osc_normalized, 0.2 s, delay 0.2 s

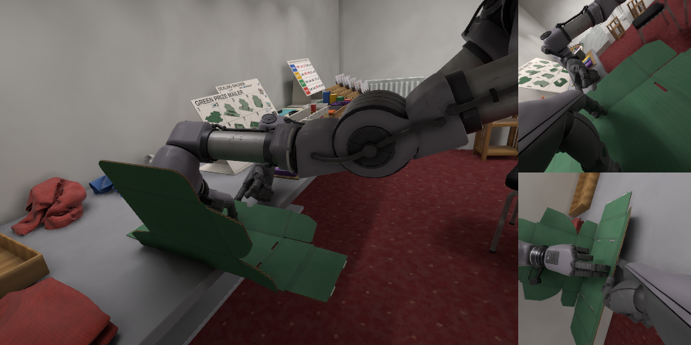R 563 -97 844, -54 84 -7, 68 39 -62, 0, tips 31 82 89, 31 150 87, 5 40 64, -11 38 58, -27 36 55. L 645 18 796, 11 -5 -99, 21 98 -3, 96, tips 15 12 123, 25 -98 127, 5 -105 126, -11 -40 66, -27 -38 59. Base. Camera 394 534 1150, 25 -90 -36, -97 -23 -11

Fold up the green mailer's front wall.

[0.005, -0.005, 0.000, -0.001, -0.004, 0.009, 1.00, 0.000, 0.000, 0.000, -0.005, -0.035, 0.043, 0.000, 0.000, 0.000, 0.000, 0.000, 0.000, 0.000, 0.000, 0.000, 0.000, 0.000, 0.000, 0.000, 0.000, 0.000, -1.00, 0.000, 0.000, 0.000, 0.000, 0.006, 0.006, 0.000, 0.000, 0.000, 0.000, 0.000, 0.000, 0.000, 0.000, 0.000, 0.000, 0.000, 0.000]
